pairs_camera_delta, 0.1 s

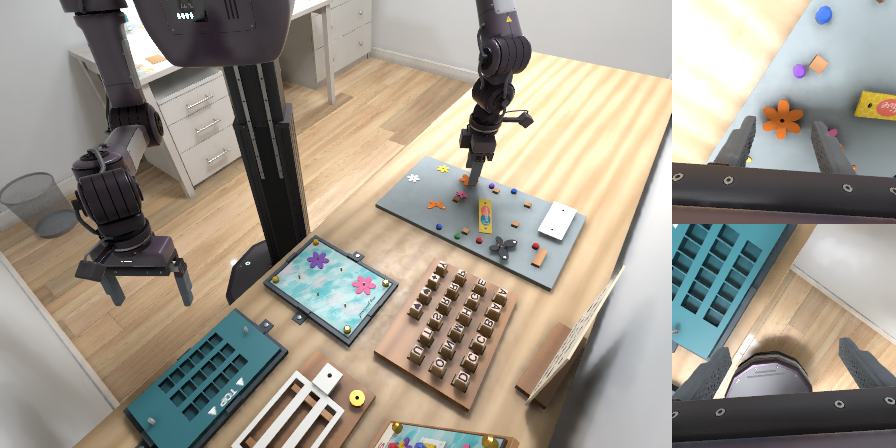R -319 128 645, 0 81 59, -100 -1 0, 110. L 341 -132 930, 5 70 72, -15 72 -68, 56. Base. Camera 646, -5 -69 -72

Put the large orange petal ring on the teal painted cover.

R: position x=+0 y=+0 z=+0 | L: position x=+0 y=+1 z=+3 rotation rx=+0.1 ry=+0.3 rz=+0.4 | base forward=+0 left=+0 turn_left=+0.0
